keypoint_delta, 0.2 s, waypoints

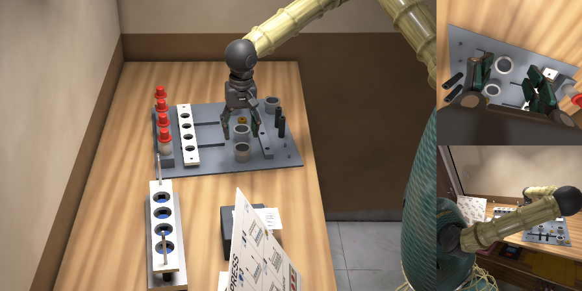R 47 963 1407, 0 100 0, -99 0 -14, 68. Base. Camera 1088, -1 59 81, 100 2 0

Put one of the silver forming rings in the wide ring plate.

R507514512501499502501500502 B500500500
